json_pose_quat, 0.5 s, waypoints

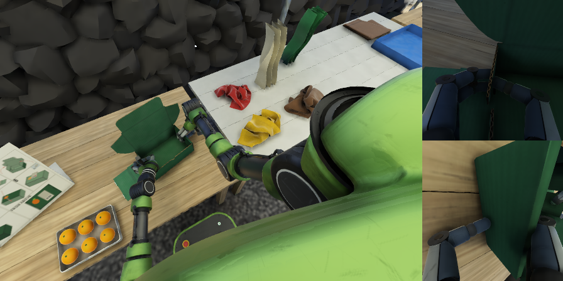R 592 -129 822, -11 60 -79, -22 76 61, 7, tips 0 -12 125, 12 13 131, -12 11 133. L 573 112 842, 81 24 -54, 27 -96 -2, 0, tips 0 5 127, 12 -8 131, -12 -8 130. Base. Head -29 60. Camera 91 -32 1669, 43 -24 -87, -48 -88 0
{"right": {"position": [0.592, -0.129, 0.822], "rotation": [0.015, 0.124, -0.939, -0.321], "gripper": 0.007, "thumb": [0.000, -0.012, 0.125], "index": [0.012, 0.013, 0.131], "middle": [-0.012, 0.011, 0.133]}, "left": {"position": [0.573, 0.112, 0.842], "rotation": [0.077, -0.869, -0.115, -0.475], "gripper": 0.000, "thumb": [0.000, 0.005, 0.127], "index": [0.012, -0.008, 0.131], "middle": [-0.012, -0.008, 0.130]}, "base": [0.000, 0.000, 0.000], "head": [-0.500, 1.052]}

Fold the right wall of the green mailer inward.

{"right": {"position": [0.592, -0.129, 0.813], "rotation": [0.017, 0.123, -0.935, -0.333], "gripper": 0.000, "thumb": [0.000, 0.004, 0.115], "index": [0.012, 0.001, 0.122], "middle": [-0.012, -0.005, 0.122]}, "left": {"position": [0.573, 0.112, 0.838], "rotation": [0.079, -0.864, -0.114, -0.483], "thumb": [0.000, -0.010, 0.116], "index": [0.012, 0.006, 0.122], "middle": [-0.012, 0.009, 0.117]}}
